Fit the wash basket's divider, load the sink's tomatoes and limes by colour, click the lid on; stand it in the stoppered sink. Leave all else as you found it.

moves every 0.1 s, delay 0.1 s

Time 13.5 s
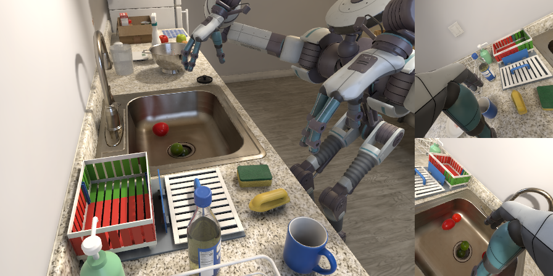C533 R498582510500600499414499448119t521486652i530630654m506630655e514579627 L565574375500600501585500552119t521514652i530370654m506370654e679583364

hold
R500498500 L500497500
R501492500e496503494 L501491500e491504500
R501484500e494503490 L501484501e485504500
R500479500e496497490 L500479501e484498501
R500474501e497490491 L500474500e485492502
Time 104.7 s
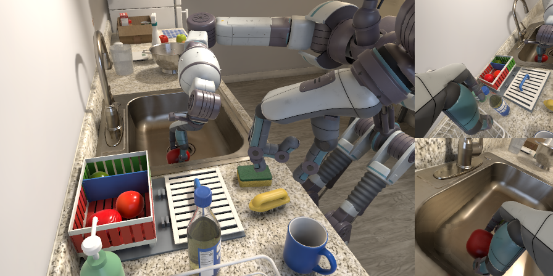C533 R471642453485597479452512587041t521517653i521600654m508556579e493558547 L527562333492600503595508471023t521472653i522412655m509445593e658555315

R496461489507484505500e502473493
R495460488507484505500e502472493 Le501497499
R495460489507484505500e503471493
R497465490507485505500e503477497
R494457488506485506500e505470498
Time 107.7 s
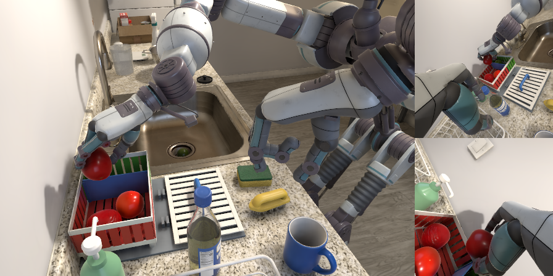C533 R435593376445583495446459426041t521517653i521600654m508556579e500529506 L527562333492600503595508471023t521472653i522412655m509445593e658555315

R497504493501496501500
R499501498
R500500500499499500500
hold
hold
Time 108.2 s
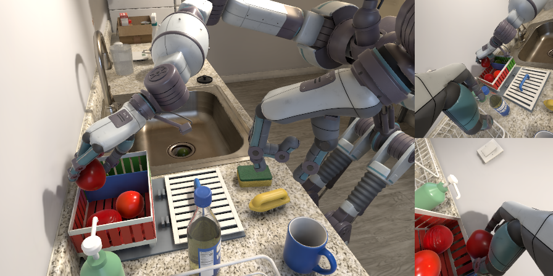C533 R434595373444583493450460423041t521517653i521600654m508556579e500530505 L527562333492600503595508471023t521472653i522412655m509445593e658555315

R501500500500501498500
R501501500501501496500
R501502501502501492500
R501504503502502488500
R501506503502503486500
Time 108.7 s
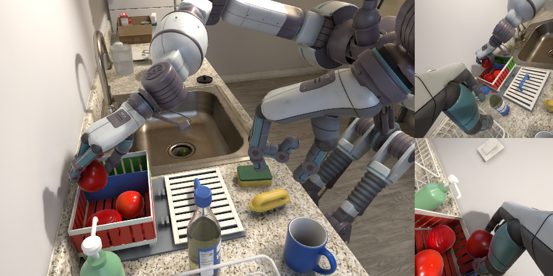C533 R434596373451587495446466423041t521517653i521600654m508556579e500529504 L527562333492600503595508471023t521472653i522412655m509445593e658555315

R501510503502502486500e501501495
R501516502501501489500e500504496
R501522501500501494500
R501530500
R500533500
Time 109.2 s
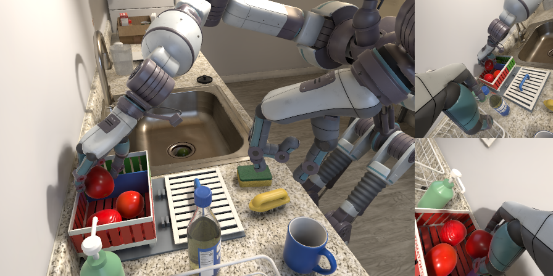C533 R436603374468595498439477424041t521517653i521600654m508556579e500531502 L527563333492600503595508471023t521472653i522412655m509445593e658555315

R500530501
R500522501500500500500
R501515500
R501511499
R501506500t501506500i501494500m500499503
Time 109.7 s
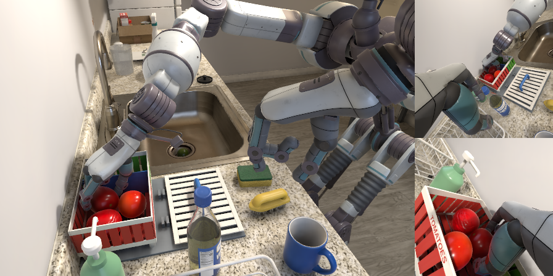C533 R435618375468595498438478424040t521517653i521600654m508556579e499539501 L527562333492600503595508471023t521472653i522412655m509445593e658555315

Rt501500500i501499500m500500507
R500503500t501495500i500503500m500497511
Rt501495500m500499510
Rt501495500i500502500m500500507
Rt500498500m500501504
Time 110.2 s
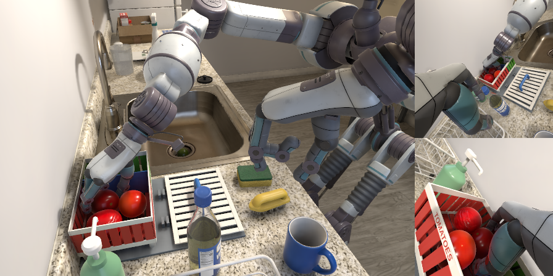C533 R435619374468595498438478424044t521514653i521604654m508553589e499540501 L527562333492600503595508471023t521472653i522412655m509445593e658555315

hold
Ri501500500
Ri500499500
hold
hold
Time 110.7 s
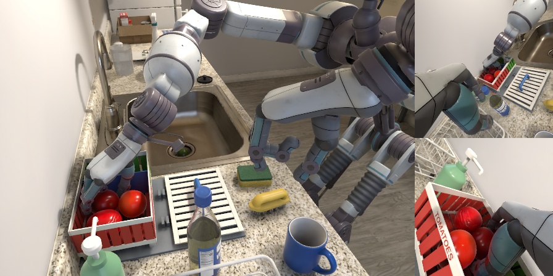C533 R435619375468595498438478424047t521512653i521604654m508554593e499540501 L527562333492600503595508471023t521472653i522412655m509445593e658555315

R500493500
R500486500 L500500501t501501500i500499500
R500473500 L498502505t500505500i499496500
R501465502t500499500i500501500 L496506512501499500500i499495500
R503461509500501498500t500496500i500505500 L492511523501497500500
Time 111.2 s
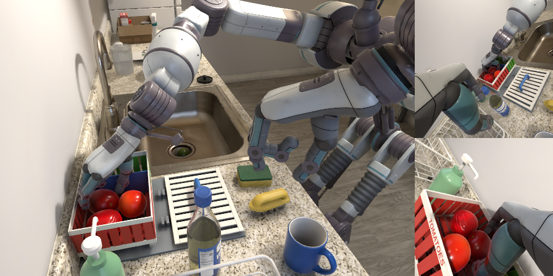C533 R435611374468595498438478424047t521512653i521604654m508554593e499534502 L527563334492600503595508471026t521474653i522410655m509445593e658555315

R506466519500502497500t500492500i500508500 L488516533501496500500t500502500
R509472533500503496500t500489500i500510500e501474531 L485520543502496500500
R512480545500505494500t500488500i500511500 L484521547502496500500
R514484550499505493500t500488500i500511500 L484522548502496500500
R515487551499505492500t501489500i501508500 L483523548502496500500e480502500
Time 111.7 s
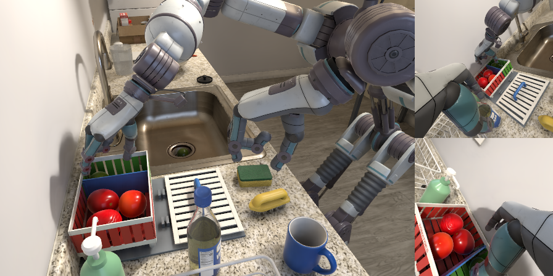C533 R441596390475597499433481428066t521499653i521617655m508554593e500523521 L520573355492600505597508479030t521477653i521407655m509445593e651557315

R515490551499506492500t501490499i501510499 L483523546503496500500e478501501
R516495551500506492500t501493499 L483522546503496500500e473503502
R516502551500506492500t500496499i500506499 L483522546502495500500e472503502
R515509551500505491500 L484523547502495500500e468503504
R514517550500505491500 L484523548502496500500e466504505
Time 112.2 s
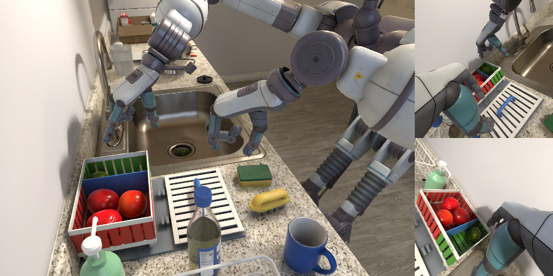C533 R450593417487599498424489436085t522487652i522630653m508554593e502520548 L511585380493599509599509488030t521477653i521407655m509445593e636558316

R514523549500506492500 L483523547502496500500e463505507
R513527546500506492500 L483522547502496500500e462506508
R513530544500505492500 L483522547503495500500e459506511
R513533543500505492500 L484524547503495500500e458508513
R513532543499505493500 L483522546502496500500e457510515
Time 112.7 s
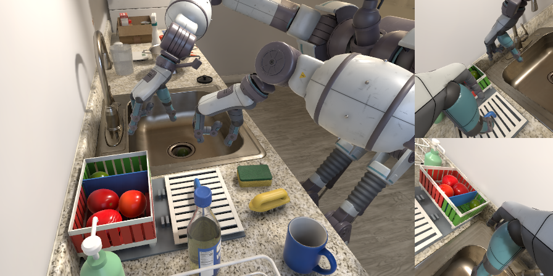C533 R459607442501600497417500444085t522486652i522628653m508554593e504527570 L502597406493599513600508496030t521477653i521407655m509445593e614561321

R513532544499505493500 L484522547502496500500e457510517
R513531544500506493500 L483522547502496500500e456510520
R513531543500506493500 L483523547502495500500e456512522
R513532542500505493500 L484523547502495500500e456514525
R512532543499505493500e515530539 L484523547502496501500e458515527
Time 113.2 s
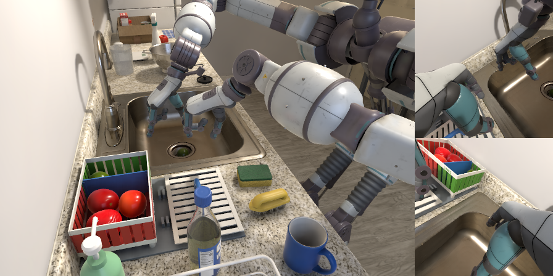C533 R467624465513599495412509453084t522486652i522628653m508554593e510537590 L493610431492598516600507505030t521477653i521407655m509445593e590568333

R513531543499505493500e517532539 L484522547502496501500e459516530
R513532544499505493500 L484523547502495500500e460516532
R513531544500505493500 L484522547502495500500e461516534
R513531544500505493500 L484523547502496500500e463517536
R514531543499505493500e525527534 L484523547502496500500e465518538
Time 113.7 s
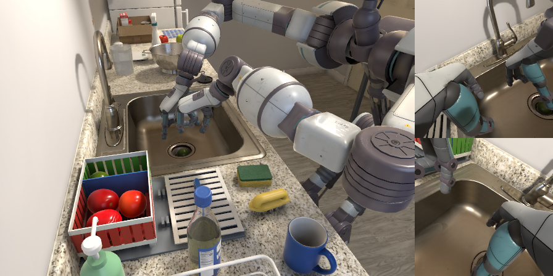C533 R474641488525596491410520461084t522486652i522628653m508554593e521551609 L484622457491598519599506514030t521477653i521407655m509445593e569576350

R513531543499505493500e527527532 L483522547502495500500e467516540
R513532543499505493500 L484523547502495500500e470518541
R512528540499505494500 L485520543502496501500e475517538
R511525535500504494500 L488519537502497501500e480515534
R508518524500503496500 L491513526501497501500
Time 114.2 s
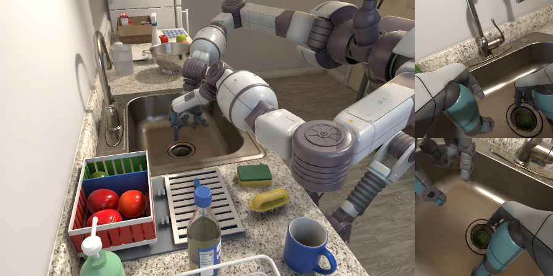C533 R481655508535593487410529468084t522486652i522628653m508554593e533560622 L476633479491597521598505521030t521477653i521407655m509445593e556583368

R505511514500502497500 L494507516501498500500
R503505507 L498504506
R500501502 L499501501
R500500499
R500500499
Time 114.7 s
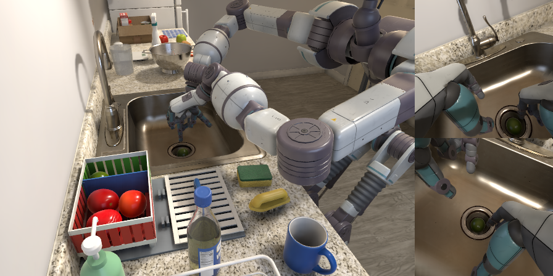C533 R484661516539591485410533471084t522486652i522628653m508554593e538562626 L473637487490597522597504524030t521477653i521407655m509445593e552587376

hold
hold
hold
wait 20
R499506499
R497512497
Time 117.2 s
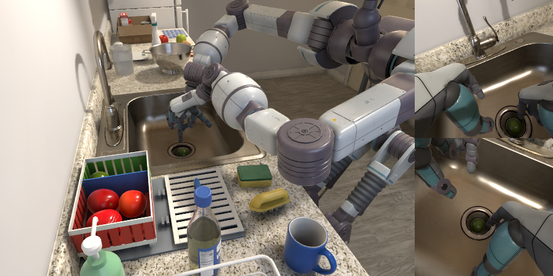C533 R484661515539591485410533471085t522486652i522628653m508554593e537562625 L473637487490597523597505524030t521477653i521407655m509445593e552587375

R497518497
R498521497
R500520497
R501515495
R502512495
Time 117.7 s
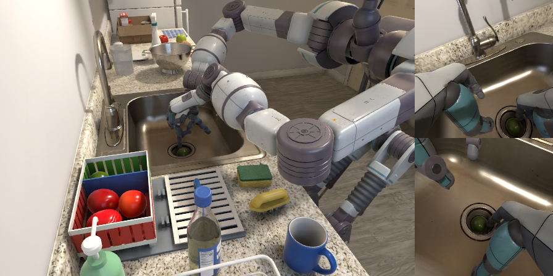C533 R483671514539591486411534471085t522486652i522628653m508554593e533564622 L473637487490597522597505524030t521477653i521407655m509445593e552587375

R502510495
R502511496 L500500500
R502512497e497508497
R502511497i504501500e498509498
R503511498e498508498
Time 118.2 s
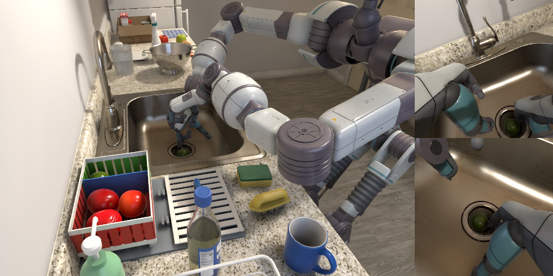C533 R482675512537592485409532472084t522486652i519628653m508554593e532567621 L474636488490597522597505524030t521477653i521407655m509445593e552587376

hold
Ri505504499
R503505497
R503503497i505505499
R503500496499498496500
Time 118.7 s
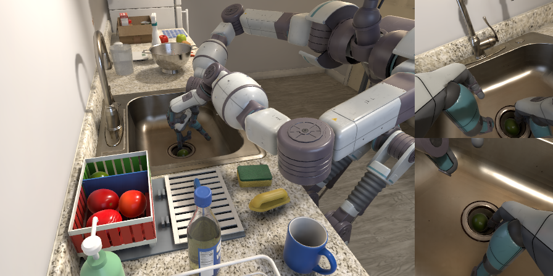C533 R482675512536592484409530472084t522487652i520627653m508554593e532568621 L474637488490597523597505524030t521477653i521407655m509445593e552587376

R503499497496498496500i505505499 L499501500
R502497498493498496500 L499506502
R502496499490498496500i506502500 L499513505
R501496499488497496500i507500501 L498525509e498513509
R501496499488497496500i507498502 L497535513e497518513
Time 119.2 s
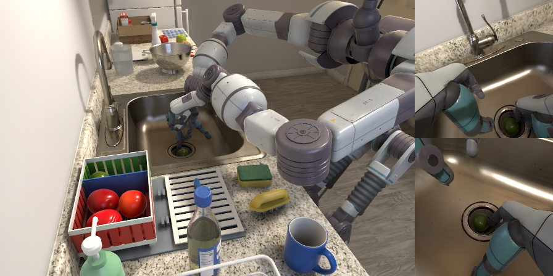C533 R483674513539589476410531470087t522487652i520633651m508554593e536568624 L473639489490597522597504524030t521477653i521407655m509445593e552589377

R502496499488497496500 L497541515500500501500e497522516
R502497499488497496500i507495503 L497539515e498522516
R502497498491498497500i507494503 L498530511
R503498497494498498500i507492504 L499517507
L500508502
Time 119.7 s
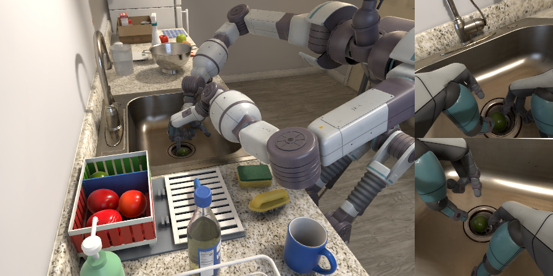C533 R482671513543581460411529464087t522487652i521633651m508554593e541569628 L471658496490597522597505524030t521477653i521407655m509445593e550599384

Ri506495502
hold
R503502495
hold
Ri504499501
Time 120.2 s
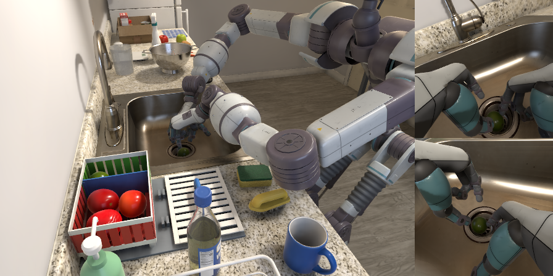C533 R482671513542580458411528464084t522487652i523628653m508554593e542569629 L471660497489597522597505524030t521477653i521407655m509445593e551600385

hold
Ri504499501 L500500498
Ri504499501
hold
Ri503498501
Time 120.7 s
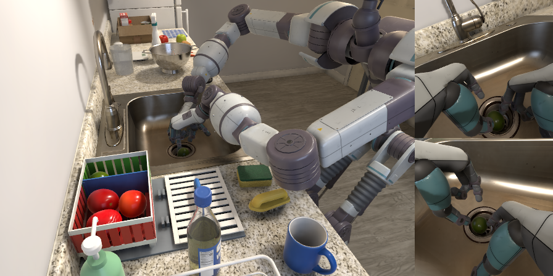C533 R482671513542580458411528464085t522486652i523630653m508554593e542569629 L471660497489597522597505524030t521477653i521407655m509445593e551600385

hold
R503501495499497499500 Lt500501500
R502500496497497498500
R502500496495497497500 L500502500
R501499496492497496500 L500506500
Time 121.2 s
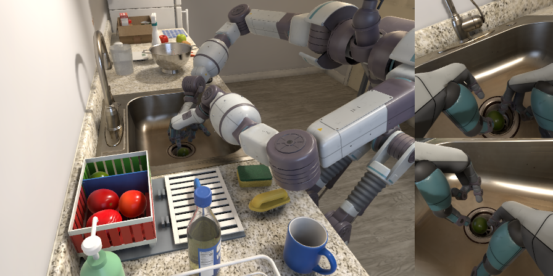C533 R482670513543579456411528463085t522486652i522630653m508554593e542569629 L471660497489597523597505524031t521477653i521407655m509445593e551600385

R500499496489497496500 L500513501
R500499496489497496500 L499521502e501509505
R501499496491498497500i504496502 L499520502
R502500495495498498500 L499511501
R503501495497497498500i503497501e499505499 L501504500
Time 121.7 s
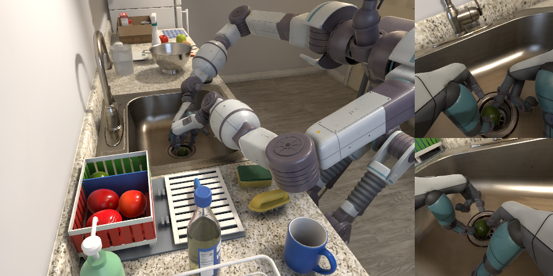C533 R480669513546570445412524458085t522487652i522629653m508554593e543571630 L471668498489597522597505524031t521478653i521407655m509445593e551604387

R504500495497497498500e500508499 L501502500
Re501508500 L500502500
R504502495498498498500 L500503500
R504502495498497498500i502503499e500510499 L500503500
R505502494498497498500e501513499 L500502500
